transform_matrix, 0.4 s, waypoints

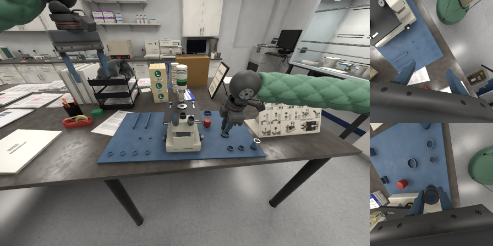R 568 -192 1087, 28 0 -96, -96 -3 -27, 33. L 579 293 1302, 0 0 -100, -73 69 0, 76. Base. Head -1 36. Camera 148 -2 1421, 80 -2 -60, -3 -100 0
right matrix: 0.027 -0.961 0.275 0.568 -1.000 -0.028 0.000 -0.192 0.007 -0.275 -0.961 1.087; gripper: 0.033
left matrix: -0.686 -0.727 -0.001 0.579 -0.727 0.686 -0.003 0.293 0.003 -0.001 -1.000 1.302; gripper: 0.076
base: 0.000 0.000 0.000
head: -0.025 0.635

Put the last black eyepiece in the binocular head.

right matrix: 0.024 -0.890 0.456 0.548 -1.000 -0.024 0.007 -0.100 0.004 -0.456 -0.890 1.158; gripper: 0.023
left matrix: -0.686 -0.727 0.000 0.579 -0.727 0.686 -0.002 0.294 0.002 -0.001 -1.000 1.302
